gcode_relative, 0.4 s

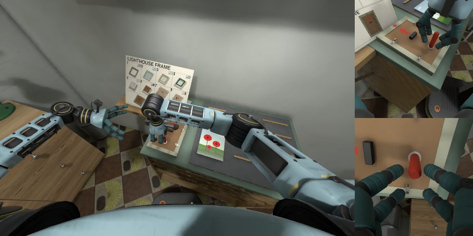R 406 81 77, 0 0 -100, -97 23 0, 24, tips 18 -20 131, 19 20 131, -19 20 131, -19 -20 131. L 445 237 151, 12 -89 -44, -97 -21 16, 112, tips 19 88 117, 19 -88 117, -19 -88 118, -19 87 118. Base. Camera 127 2 603, 60 -1 -80, -1 -100 0

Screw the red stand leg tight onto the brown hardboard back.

T1 G91 G1 X-15.1 Y-5.8 Z-0.8 A0.0 B0.1 C50.1 S23.7
